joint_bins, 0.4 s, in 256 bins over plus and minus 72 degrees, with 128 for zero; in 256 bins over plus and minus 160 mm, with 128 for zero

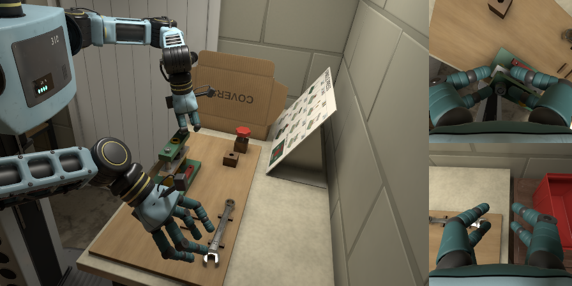R joints 91 74 -110 128 -154 59 -6, 530 -288 992, 76 -9 -65, -12 -99 0, 35, tips 19 -25 131, 19 26 131, -19 26 131, -19 -25 131. L joints 85 38 -88 113 -104 91 6, 447 108 994, 16 5 -98, 35 -94 1, 25, tips 19 21 109, 19 -20 109, -19 -20 109, -19 20 109. Torso joints 740. Base. Camera 563 -669 1443, -4 85 -52, 99 9 7

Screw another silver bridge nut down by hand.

128 128 128 128 128 128 128 80 128 128 128 128 128 128 128 128 128 128 128 128 126 124 131 122 137 140 213 56 128 128 128 128 128 128 128 128 128 128 128 128 127 128 128 128
